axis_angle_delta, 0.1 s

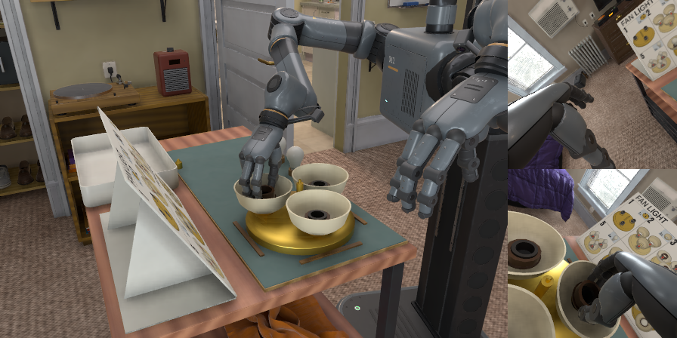R 512 180 92, 4 4 -100, 69 72 6, 44, tips 17 17 124, 26 78 125, 6 77 124, -14 43 56. L 351 572 277, 0 0 -100, -94 -35 1, 96, tips 17 13 122, 29 -106 123, 6 -107 125, -18 -107 121. Camera 630 1012 518, -11 -90 -41, -99 13 -3

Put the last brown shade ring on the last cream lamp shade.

right position: -0.1 0.0 -0.4; gripper: 2.9; thumb: 0.1 2.0 -0.4; index: -0.1 -1.1 -0.2; middle: 0.0 -1.0 -0.2; ring: 0.0 0.0 0.0
left position: 0.0 0.0 0.0
